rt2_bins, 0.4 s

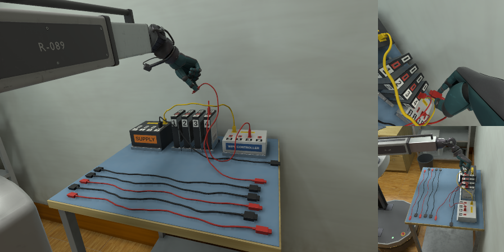R 801 -56 257, -3 -52 -85, 100 -4 -1, 0, tips 14 37 122, 17 62 122, 7 33 70, -8 29 64, -17 31 56. Base. Camera 1 -329 386, 88 35 -31, 34 -94 -9

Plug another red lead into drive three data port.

0 140 129 89 75 131 127 255 127 126 129 127 129 129 128 128 128 128 128 128 128 128 128 128 128 128
